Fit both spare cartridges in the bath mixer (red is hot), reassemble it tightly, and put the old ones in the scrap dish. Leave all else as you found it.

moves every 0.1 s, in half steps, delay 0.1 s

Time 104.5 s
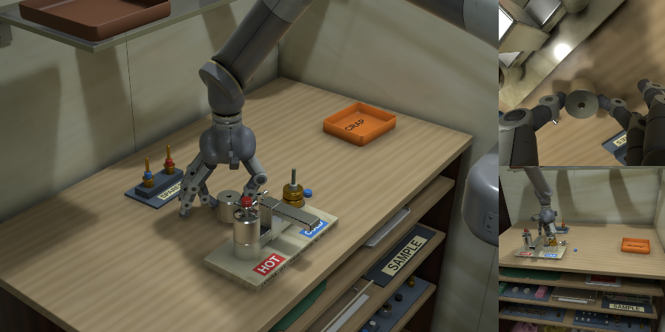C530 R492701561501600500401501489045t500464676i530594676m500533678r470594676e543559518

R502504500t500499500m500501500
Rt500498500m500502500
Rt500497500m500503500
Rt500496500m500503500
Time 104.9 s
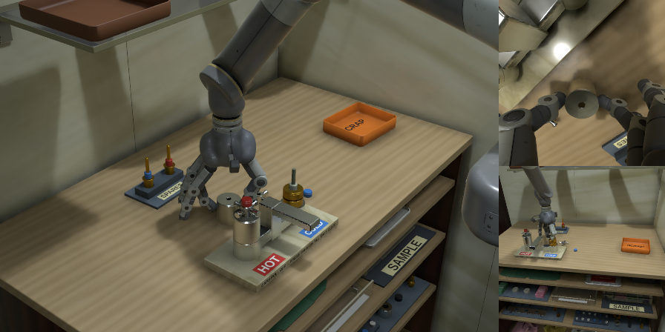C530 R492701561500600500401500489050t500462676i530594676m500536678r470594676e543559518

Rt500495500i500514493m500504500r500514493
Rt500497500i500520489r500520489
R500498500500502500500i500522486r500522486
R500490500500512500500i500516489r500516489
R500478500500528500500i500511491r500511491
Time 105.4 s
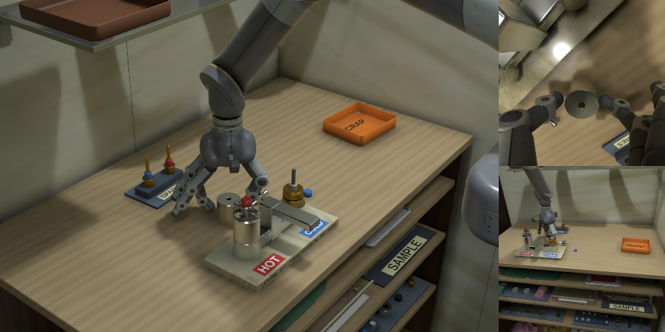C530 R492701561500600500401500489057t500459676i530612667m500539678r470612667e543559518

R502466500500550500500i500506495r500506495
R506456499500568500500i500502498r500502498
R508454499500576500500i500505496r500505496
R510456499500578500500e489466467
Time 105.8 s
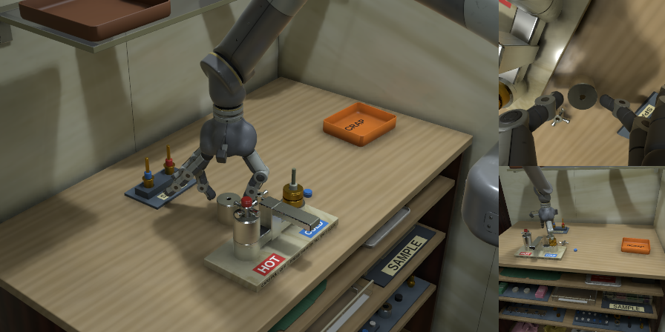C530 R492693561500600500405500532057t500459676i530620661m500539678r470620661e542551513

R512460496498580500500e489468465
R514462496498580500500t500504500i500501499m500496500r500501499
R516464498500580500500i500499501m500493499r500499501
R520468497500578500500t500516497i500496504m500476494r500496504
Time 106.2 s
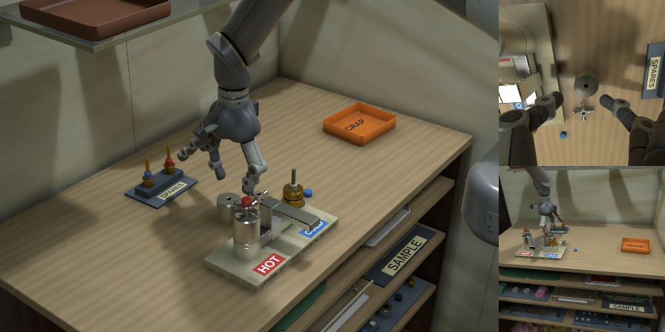C530 R495684561500600500441500581054t500460676i530625657m500538678r470625657e540544506

R521470495500578500500t500504500i500499500m500494499r500499500
R523472495500580498500t500500501i500501499m500505501r500501499
R523474493500580498500t500495501m500511503
R525478492500578500500
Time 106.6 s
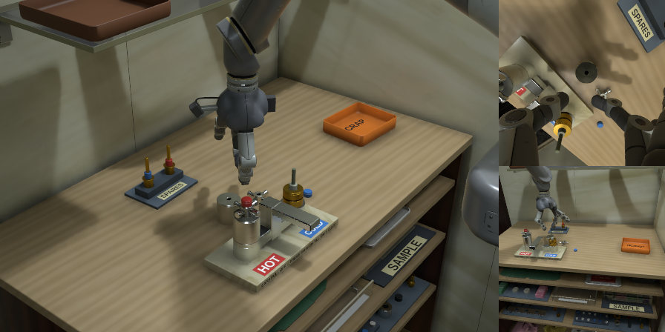C530 R500678560500600500498500600042t500466676i530624658m500531677r470624658e538540499

R529478494500578500500
R534480495500580500500
R533484493500580500500
R533486491500578500500
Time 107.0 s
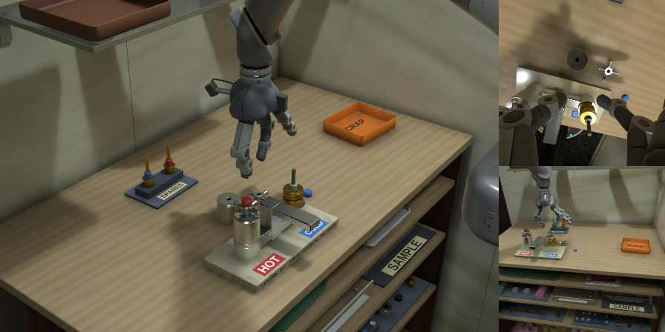C530 R507673558500600500556500583048t500463676i530625657m500534678r470625657e537536492

R535488491500578500500
R539490492500578500500
R541492492498578498500
R541494490498576498500
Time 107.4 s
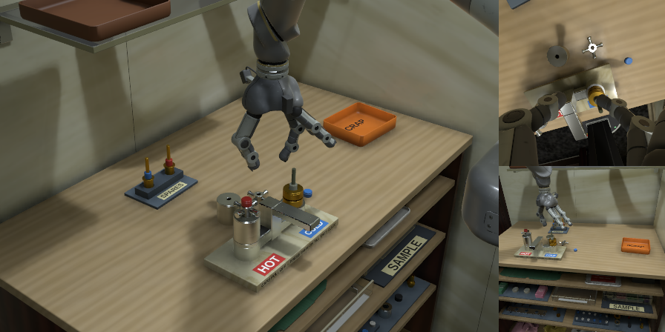C530 R515671557499600500593500536048t500463676i530625657m500534678r470625657e535534486

R541496490500568500500
R537498493500556500500
R527500494500540498500
R518502497500524498500e490508487
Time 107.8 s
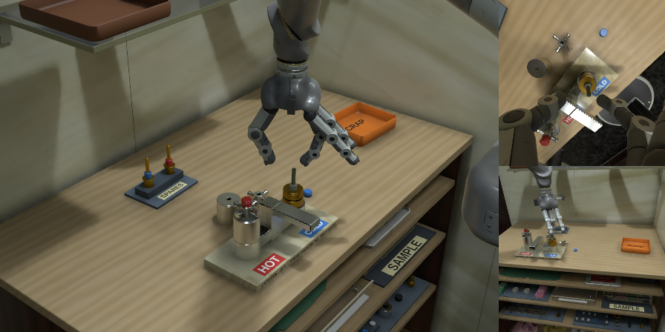C530 R523670555499600500599501488048t500463676i530625657m500534678r470625657e534534482

R508502497500510500500
hold
hold
hold
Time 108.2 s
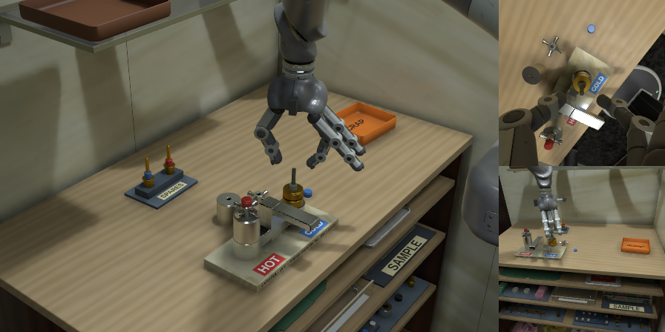C530 R525670554500600500598500480048t500463676i530625657m500534678r470625657e533535481

R498516500
R500536500
R500554502
R500564502
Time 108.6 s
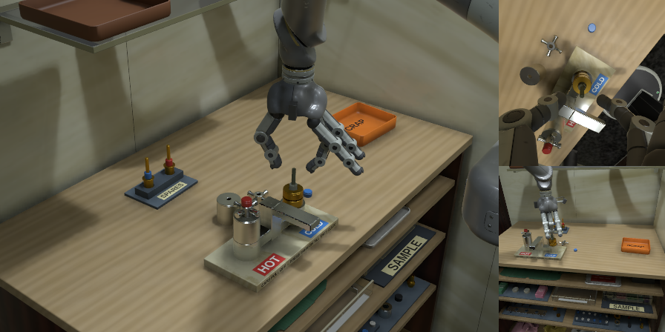C530 R525674554500600500598500481048t500463676i530625657m500534678r470625657e532537482

R502558500
R500546498
R500528500
R500516500t500504500m500496500
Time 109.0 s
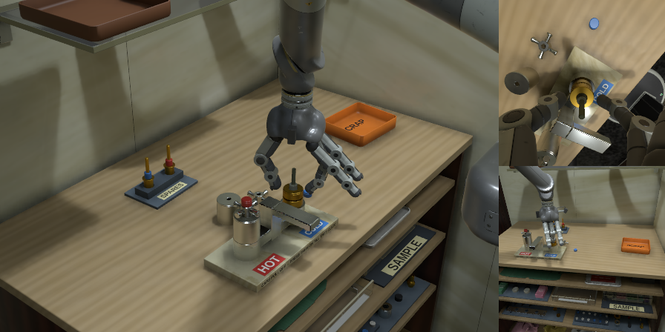C530 R525686554500600500598500481048t500463676i530625657m500534678r470625657e530545487

R500506500t500505500m500495500
R500502500m500495500
Rt500505500m500495500
R500500500t500504500m500501500
